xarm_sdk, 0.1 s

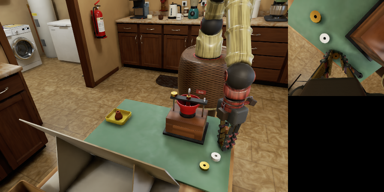R 681 143 871, -1 0 -100, -74 -68 0, 23. Camera 1267 78 1399, -79 -35 -51, -38 93 -5
arm.set_servo_cartesian([681.5, 142.6, 870.8, 179.8, 0.3, -47.4])
arm.set_gripper_position(151)

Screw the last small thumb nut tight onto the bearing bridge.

arm.set_servo_cartesian([681.3, 141.9, 893.3, 180.1, 0.2, -44.0])
arm.set_gripper_position(88)
